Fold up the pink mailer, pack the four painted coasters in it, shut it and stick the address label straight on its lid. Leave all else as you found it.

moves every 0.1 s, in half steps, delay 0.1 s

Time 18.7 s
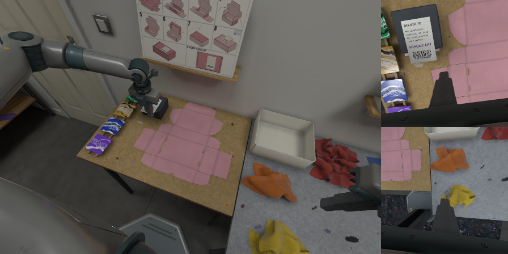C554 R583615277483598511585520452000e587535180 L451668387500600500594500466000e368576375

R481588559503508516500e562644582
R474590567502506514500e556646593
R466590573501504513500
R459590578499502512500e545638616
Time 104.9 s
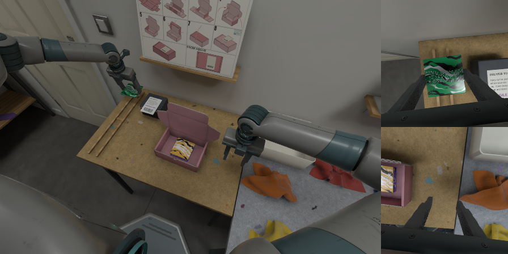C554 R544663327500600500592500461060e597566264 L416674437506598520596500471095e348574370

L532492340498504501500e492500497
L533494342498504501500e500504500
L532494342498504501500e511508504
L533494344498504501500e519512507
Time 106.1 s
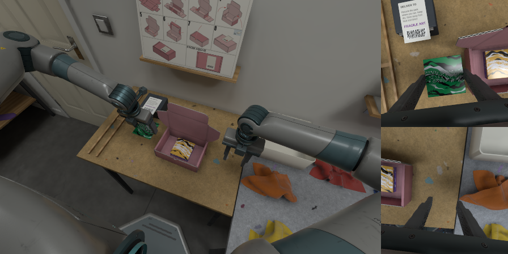C554 R544663327500600500592500461060e597566264 L450671369507598519593501464095e367576375

L644500440e661520496
L640504442501504497500
L626522448502504499500
L603546457
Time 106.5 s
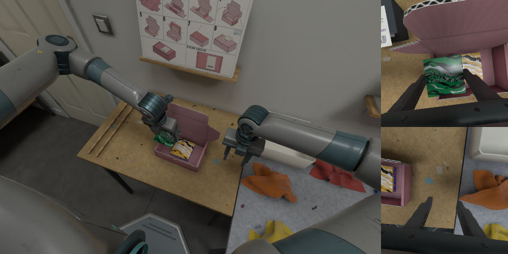C554 R544663327500600500592500461060e597566264 L476671360507598519593500463095e395579375

L567566473499502498500
L532574488e535558480
L508568498501502497500e511548486
L496554500e502538490
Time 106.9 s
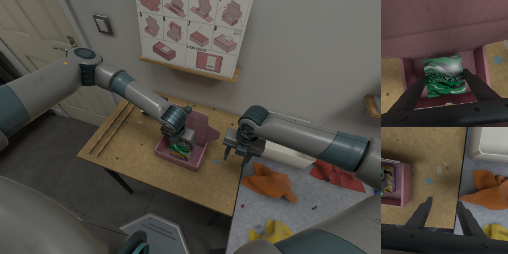C554 R545663327500600500592500461060e597566264 L491680354507598519592501461095e410588371

L496532500e506522493
L497516497500500500515e503512497
Le503510497
hold
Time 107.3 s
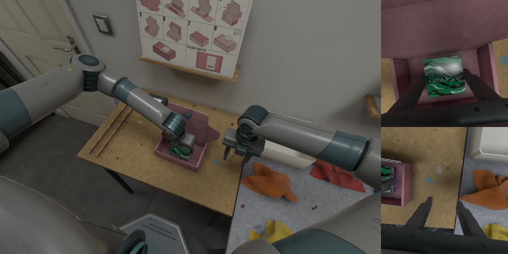C554 R544663327500600500592500461060e597566264 L491687354508598519592500461095e410591370

hold
L496502500
hold
hold
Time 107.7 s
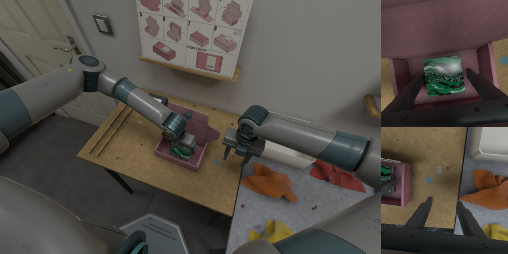C554 R544663327500600500592500461060e597566264 L491687354508598519592500461110e410592369

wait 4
L497502497
hold
hold
L497472497
L492440497500500500495
L472410502499504498500e470440521
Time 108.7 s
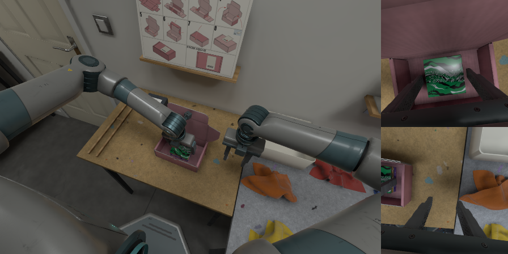C554 R544663327500600500592500461060e597566264 L491687355508598519592500461110e410592370

L445404510498508496497
L406430526497514495500
L375466536496520491497
L356494542495524489500e315486511
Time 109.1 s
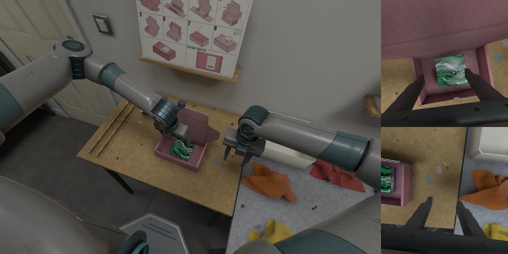C554 R545663327500600500592500461060e597566264 L483672357511598518590498457102e400581374

R490498502503498501511 L350504543495526489497e309488496
R463486524514482507500 L350504543495526489500e313482481
R431472547528464513523 L365496541495526489495e327480470
R409462564537450518500 L422464532495528489500e383462477
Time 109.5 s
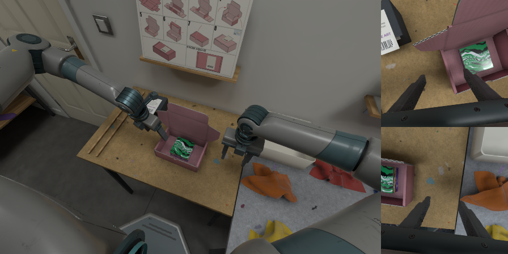C554 R543662327500600501592501462071e597566264 L461671364519597514583492446096e366578374

R404458573540446519505 L491430524496530486500e454452491
R429462584532454516500 L558408526496528486500e522444510
R458470594524466513500 L593412534496524491500
R477480597515480509500 L601436548497516495500
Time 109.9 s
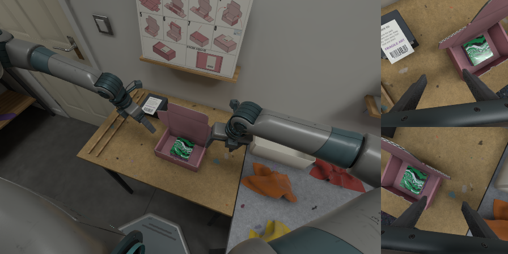C554 R527655340485597521599516494088e596566267 L452661370530595506570483431091e350569371

R477488588e465502576 L594462556499508498497
R462494566e462498579 L582484535499502498500
R451496542 L571494505
R458498519 L545500488
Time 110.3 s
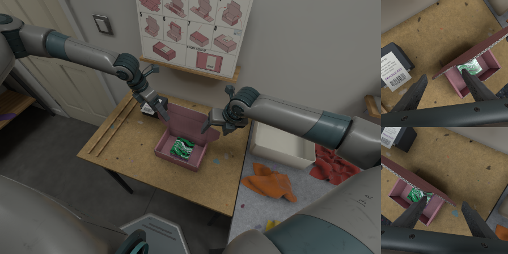C554 R523652357479595525598520504088e592565276 L469652379532595503565480426088e364564375

hold
R493500499
L500502496
hold
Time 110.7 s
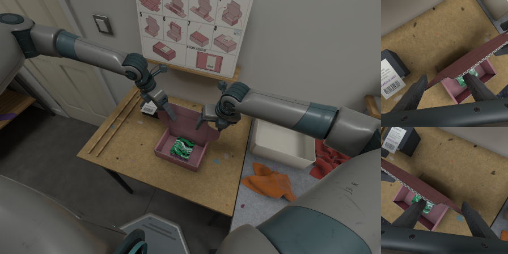C554 R518652359480595525598520504088e590565281 L475652378532595503565480427088e369564375

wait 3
R497502497
hold
hold
R499502498495516503500 L495502498495484503500
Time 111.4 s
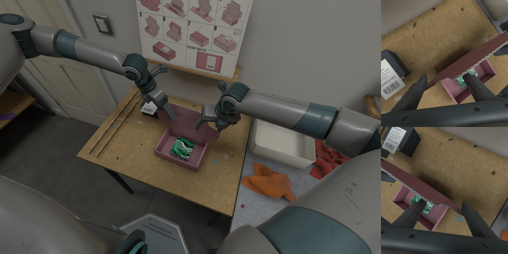C554 R518652360479595525598520504088e590565281 L475652378533595503565480427088e369565376

R500504496489532505497 L494504496488468503497
R498504490485544509500 L491504491485456505500
R492502484485548509493 L492504484482452504494
R488502479484552512500 L494502478479450503500e519510502
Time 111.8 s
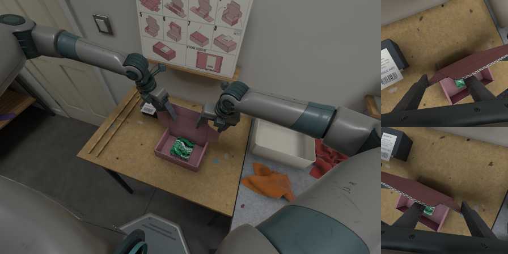C554 R518653359480595523596523485079e589566282 L474652378530595502577477441079e370565376

R484502479483554517490 L497502475477446502490
R479502483485554520500 L502502475474444497500
R476504487488556526487e497522503 L508502474473444490487
R472504491493560532500 L511504475472440482500
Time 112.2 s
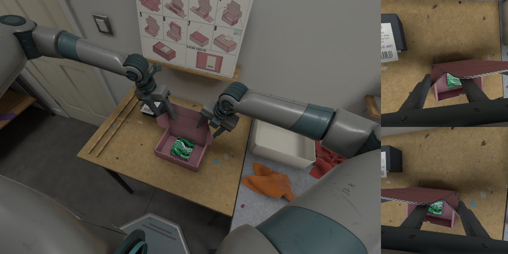C554 R516653356478595521583529453057e589567281 L474653374530595498591471472058e370565376

R470502496498562538494 L515502475473438475495
R473502499503556536500 L515502480476444472500
R480502500508548532495 L515502484481452473494
R483500501510542526500 L513502490486458474500
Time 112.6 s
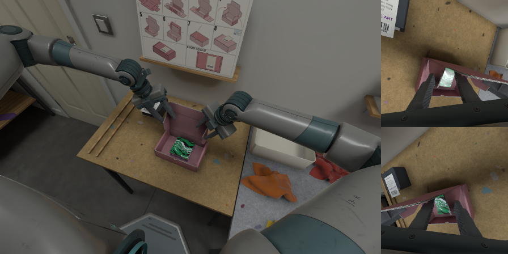C554 R512653356468591528558542430050e592572276 L476653371542591497591458506051e363572374

R486500502509536524500 L511502490489464476500
R489500501506524517500 L507502492492474484500
R493502499503510507506 L502502495497490493507e506514499
R500502496501486493500e488490527 L497502497505514506500
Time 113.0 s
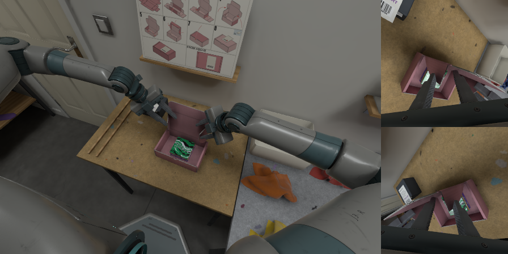C554 R510653357463584540535552422045e595578269 L478653370554584501580448529045e357579372

R506502495500466480507 L492502502514534516506
R511502495496454473500 L488502503519546522500
R512502492495450469507 L486502504520550524507
R512502492496448467500 L484500503520552524500
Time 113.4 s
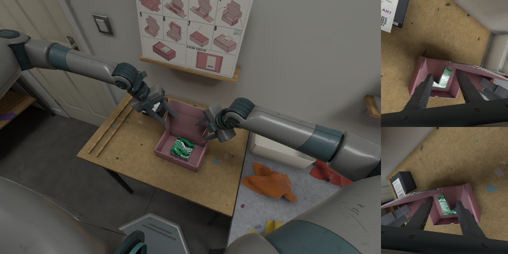C554 R511653356465587535550549428058e594574272 L477653371549587499586452514058e360574373

R519498489496448469507 L477496506520552524506
R549482477500454471500 L447482520520546519500e511462504
R583464466502462477509e515462475 L418464538517540514509
R603456461500472485500 L402456550510528511500
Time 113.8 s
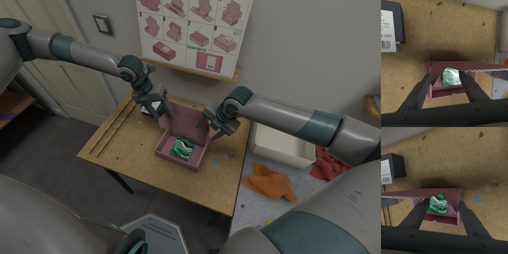C554 R516652355473593523577536447072e592569277 L473652373536593497592464481072e365567375

R598458470492484493514 L409460551499514512515
R577478491477508506500 L438476551479490512500
R553492515463530519511 L472492548460470514510
R524508533456542525500 L504508538451460514500
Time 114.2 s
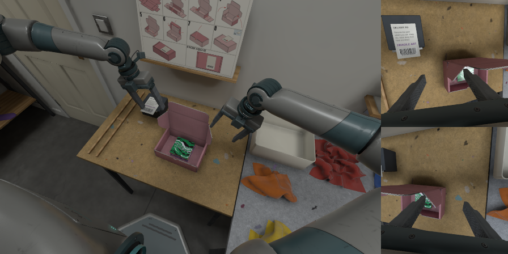C554 R532645350475595517584530455095e596563267 L458645382529595494591470471096e355561372

R496518539458540524500 L531518523455460512500
R455528536473528517500e453528594 L557528494470474507500
R421536530e448528597 L574538466486486504500
R406536517 L575536443
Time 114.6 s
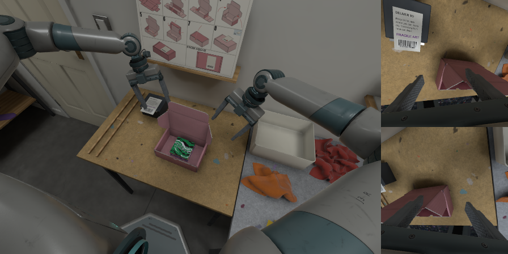C554 R534648357464593500567526430106e592565276 L462648387526593474596473500106e363565375

R412530505 L563532440
R442520498 L537520456
R470510496
hold
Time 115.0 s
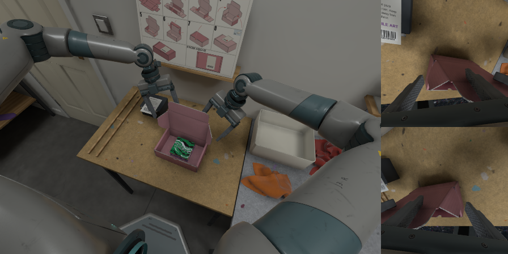C554 R519653359463593500565526429106e587567285 L473653378525593473597474502106e373568376

L500500496
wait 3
L499502498
hold
L499500498
L499500498
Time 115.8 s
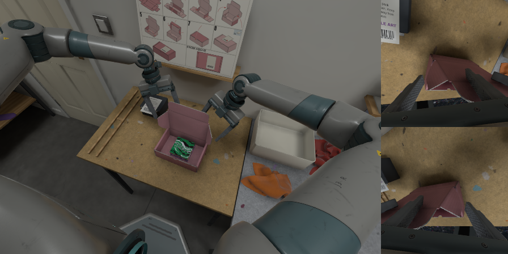C554 R519653359463593500565526429106e587568285 L474653378526593474596474502106e374568376

hold
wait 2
R484504485507504506483 L499504478500496491484e497516499
R470506474513508514474 L501508460498492481475
R462508471513520518500 L503508454496480478500
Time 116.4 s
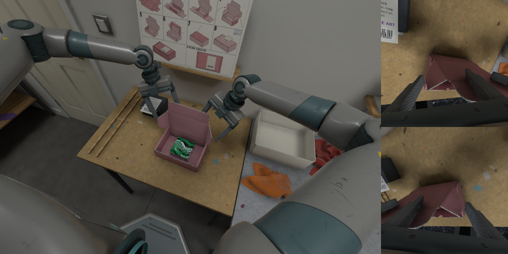C554 R517654358461592502564529429089e587568285 L475654376528592474596471503089e373568376

R465508477511530519491 L506508460494470477491
R468510484512534521500 L507510468494466477500
R473514484514530520500 L506514471494470477500
R476520476515516517500 L499520465498484477500
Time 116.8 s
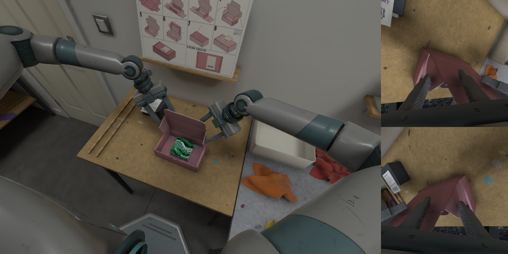C554 R512655355453587515550540423071e592572276 L476655371543587477590460517071e363572374

R478526466517500512497e505538478 L492526459502500479496
R478534462518488509500e504538480 L487534458505510482500
R480540461517484508500 L485540458507516481500
R482544466514484507500 L486542465506516484497
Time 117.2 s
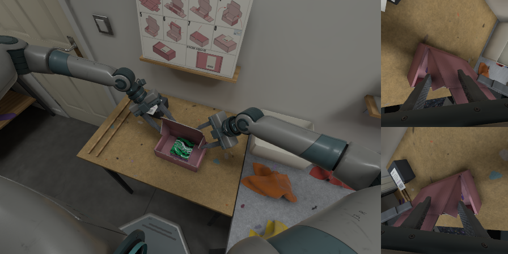C554 R509658350447581525543551425068e595577267 L475658365555581479583449521068e355578372

R487544471511486506500 L488544470505514487500
R487542477511488504497 L489542476505512491500
R490538483508490503500 L491540480504510494500e508540494
R492528488 L496528486502506495500e513526499
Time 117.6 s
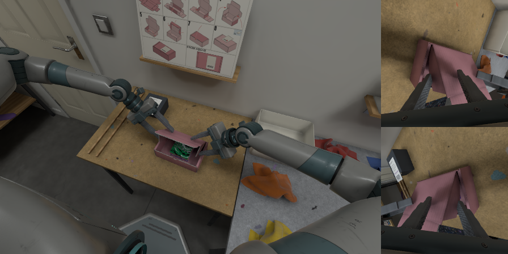C554 R506666345441576526547559435065e596583263 L473666360560576476580441511065e351586369

Le516516501
hold
hold
hold
R520478491477508493525
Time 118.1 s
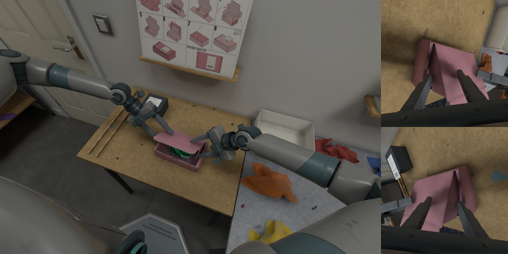C554 R506669344440575526548560436065e596585262 L473669359561575475579439510065e350587369

R542456487454516491528
R547438498437528496500
R533436509428538507503e477462570
R516442521425546515500e470478578
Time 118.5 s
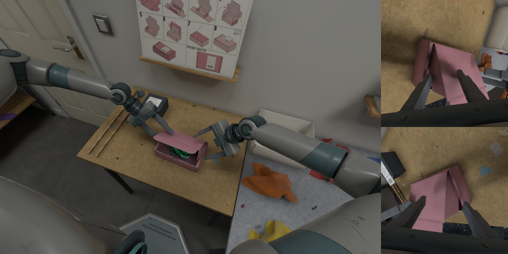C554 R512663343444582515544544421093e596579265 L473669359561575475579439510065e350587369

R507454530425550519504e463492583
R491480537425550519500e451512595
R474506545425550519504
R460528552427550518500
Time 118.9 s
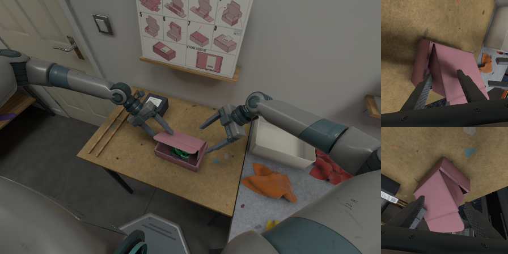C554 R514655348437578495515506401100e592575276 L473669359561575475579439510065e350587369

R453540555427550518503
R451546556427550518500
R450546554429550518500e406596588
R450550541434546515500e409610566
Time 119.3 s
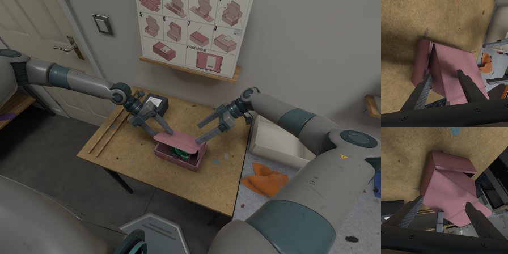C554 R508660357427566484490467406107e581584291 L473669359561575475579439510065e350587369

R455552521444538513491e419612544
R464552494462524509500e438592524
R474544477478512506500e456566514 L491498495502500504524
R486528475e468538512 L450482497502504510500
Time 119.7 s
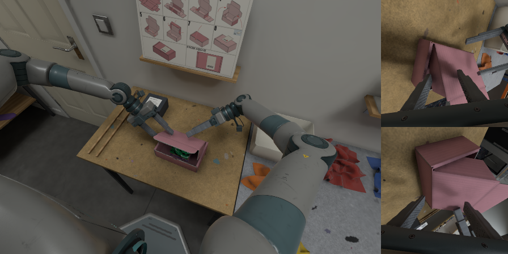C554 R499669364416551481473431433098e572599296 L473669359561575475579439510065e350587369

R492516484498502501500e473522517 L402462499504508518500
R494508487507500497500 L368446500503508516500
R494508487513500494497 L364442488503508512470
R496506491513500494497 L404444450500512515500
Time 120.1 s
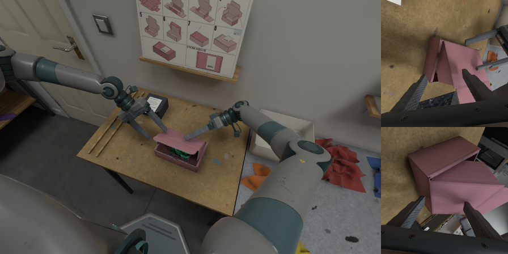C554 R497673361415549481473428436098e572602295 L460663359554580475583445506089e341581367

L455450406501522526460
L505460377499530536468e603454551
L537468366500534542477
L565474373500536544500
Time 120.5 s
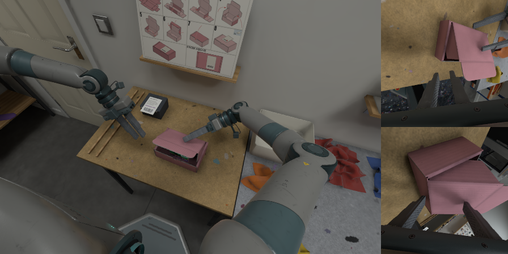C554 R497673360416552484471432433095e574602293 L448654347542586470589455497027e337573366

L585478388500536544500
L603482417502534543500
L614486441501532539492e751478509
R497502495 L610490458501530535500
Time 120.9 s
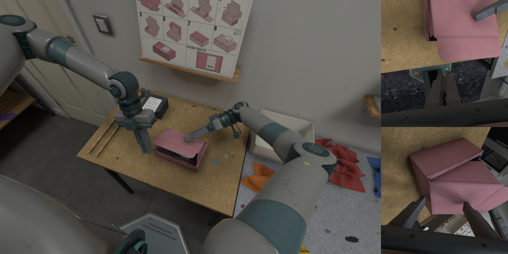C554 R497673361416552484471432433095e574602293 L461650329511593465595480477008e375564376

L597494471501526530500
L572504489497518521500
L549512506495510513500
L523514511494504505500
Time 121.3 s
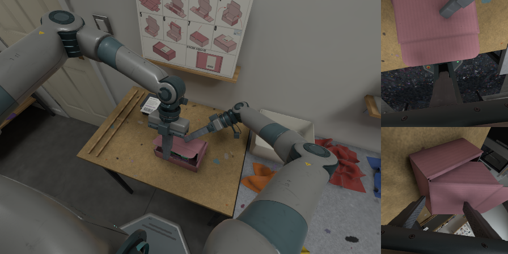C554 R497673360416551484471432433095e574602293 L477649323489593465593497463000e410562373

hold
L499504503
hold
hold
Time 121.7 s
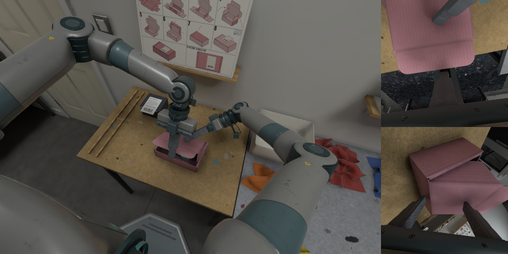C554 R497673360416552484471432433095e574602293 L482650325484591462592500460000e414564372

L503508505
L505512511
L504514514
L502512510
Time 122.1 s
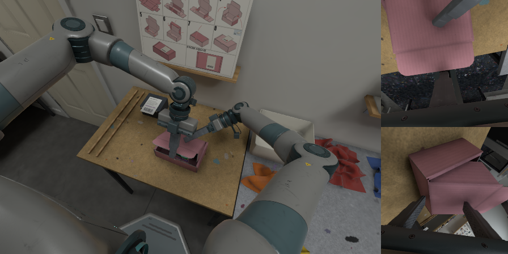C554 R497673360416552484471432433095e574602293 L483651326484591462592500460000e414565372

L501514506
L500518504
L499524503505498497500
L498528501511498495500
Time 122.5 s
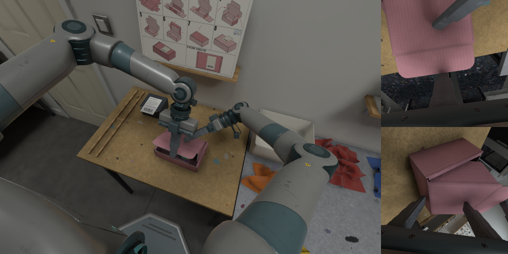C554 R497673360416552484471432432096e574602293 L483653327484591461592500460000e414567372

L497536497519500493500
L497544497526500490500
L498554501535500486500e514490498
L500558509544500482500e520488495
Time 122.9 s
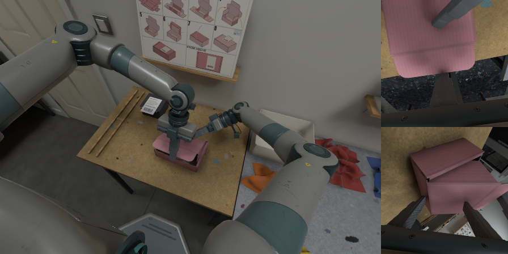C554 R497673361416552485471433432096e574602293 L483656326486593467592500461000e415567372

L504562518553500477500e527488492
L508562527557500476500e534496489
L512558532555500477500
L515550537550500479500
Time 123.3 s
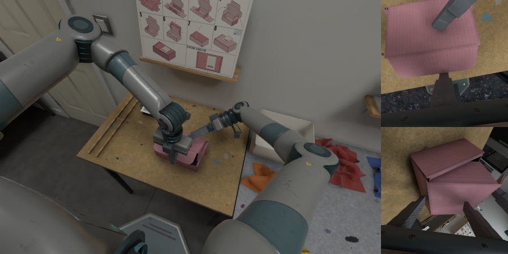C554 R498673361416553485470433432097e574601293 L483667327497600495592501461000e420563370

L516540539545500479500
L514532535540500482500
L510522526531500486500
L505516515520500491500
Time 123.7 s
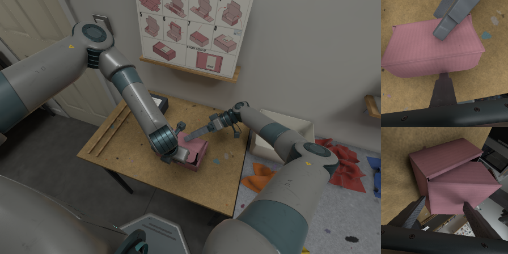C554 R498673361416552485471433432096e574601293 L486675333510597522592500460000e427567367

L502510508511498495500
hold
hold
hold
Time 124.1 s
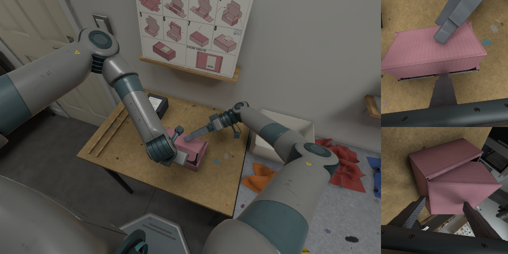C554 R497673361416552485471433432096e574601293 L487677335513594531592500461000e429570366

R493508490506498495500
R492510488516498492500
R493514485524498489500
R493518485527500487497
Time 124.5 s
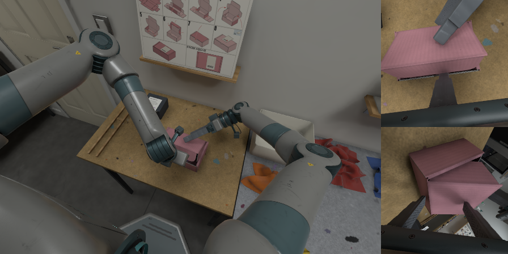C554 R497673361417554486470436430096e575601292 L487677335513594531592500461000e429570366

R492522484528500485500
R493524485528498485496 L500494500
R492520488528498485500 L492492488e498492501
R492520488529498487500 L481492482505504502510
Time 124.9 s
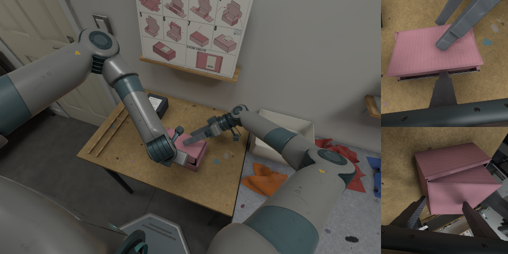C554 R497675359421561496466449421092e580599286 L487677335513594531592500461000e429570366

R493520490531500486500 L446490498512522512508
R494520492531498486497 L411490521522544523500e484456508
R494518492528498485500 L391490555528558531505e455458521
R495514494526498486500 L393490578530564532511e426480530
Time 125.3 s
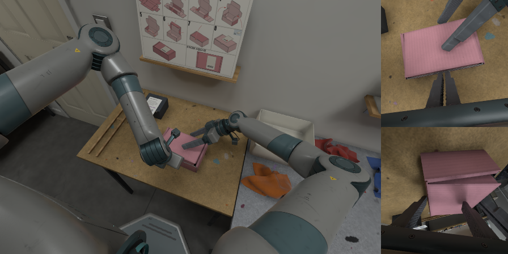C554 R496677358425566507463467413089e583598281 L480675335512593535587508451006e430566366

R496512495521500488500 L405492599531564534500e399504538
R497512497518500492500 L414494610531564534505e380514540
L422494618532564536500e370518538
R503500497505500497511e488516512 L426494620534564535506e360518532
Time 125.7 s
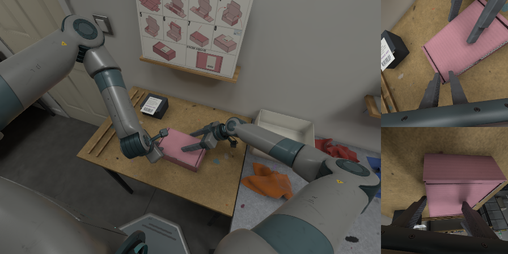C554 R496679358430569516461481410089e586596279 L465674348510588546563530428022e416564371

R522466494500500500500e502488504 L428494621534564535500e355518525
R549430491496500502500 L430494620533564533505e351514516
R580410474499500503500 L432494615532562531500e345514508
R602422448503500503500 L434494605530560530503e349518497
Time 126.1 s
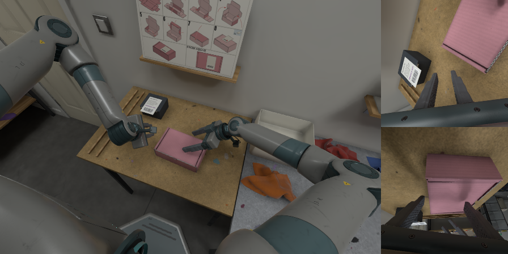C554 R498676357430569517461483409100e588593276 L452672370513580558524554419033e392567376

R615434434510500502500 L442494593528552527500e359520490
R621442428512500501500 L453494575523544522500e383518486
R622444430512500501500 L470498549516528515500e426516488
R615450434510500502500 L484500523e469506495
